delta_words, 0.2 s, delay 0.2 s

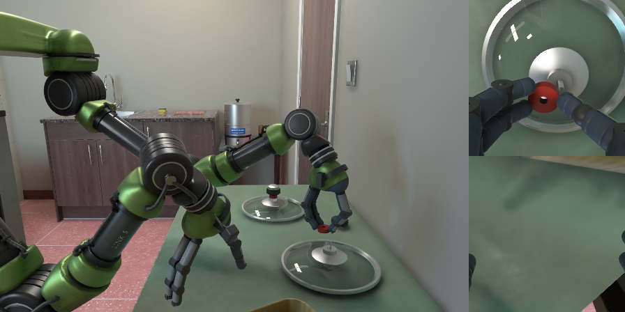R -49 353 543, 1 100 0, -77 1 -64, 126, tips 0 -75 145, 12 74 146, -12 74 146. L 207 343 733, -1 100 0, 72 1 -69, 20, tips 0 18 145, 12 -19 146, -12 -20 146. Base. Camera 447, 0 23 97, 100 1 0

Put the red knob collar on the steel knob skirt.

R left 3 down 1 near 2 tipaway 0i500500500m500500500 L right 14 down 11 near 15 tipaway 0 close 15t500492497i500507498m500507498 B500500500
